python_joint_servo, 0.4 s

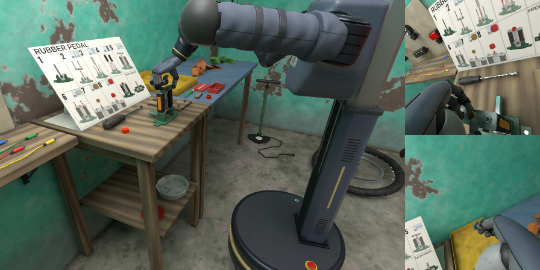R joints 27 52 0 139 35 -90 103, 511 -287 1090, 65 50 -57, 64 -76 7, 96, tips 15 -12 123, 21 106 124, 4 106 125, -13 107 122, -28 104 102. L joints 97 24 -102 101 58 -88 105, 569 74 916, 0 0 -100, -91 -41 0, 3, tips 18 -33 106, 18 -59 108, 6 -43 67, -10 -41 60, -21 -40 54. Torso joints 632. Base. Camera 271 870 1190, 16 -86 -48, -98 -20 3
right.servo_j([0.475, 0.916, -0.006, 2.434, 0.618, -1.566, 1.796])
right.gripper.move(0.096)
right.move_thumb(0.015, -0.012, 0.123)
right.move_index(0.021, 0.106, 0.124)
right.move_middle(0.004, 0.106, 0.125)
right.move_ring(-0.013, 0.107, 0.122)
right.move_little(-0.028, 0.104, 0.102)
left.servo_j([1.688, 0.411, -1.777, 1.768, 1.017, -1.541, 1.824])
left.gripper.move(0.003)
left.move_thumb(0.018, -0.033, 0.106)
left.move_index(0.018, -0.059, 0.108)
left.move_middle(0.006, -0.043, 0.067)
left.move_ring(-0.010, -0.041, 0.060)
left.move_little(-0.021, -0.040, 0.054)
torso.move(0.632)
base.move(0.000, 0.000, 0.000)

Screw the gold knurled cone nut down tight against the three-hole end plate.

right.servo_j([0.475, 0.916, -0.005, 2.434, 0.618, -1.566, 1.796])
left.servo_j([1.712, 0.634, -1.815, 1.820, 1.133, -0.941, 0.928])
left.gripper.move(0.000)
left.move_thumb(0.019, -0.039, 0.104)
left.move_index(0.019, -0.053, 0.105)
left.move_middle(0.006, -0.043, 0.064)
left.move_ring(-0.010, -0.042, 0.056)
left.move_little(-0.021, -0.041, 0.052)
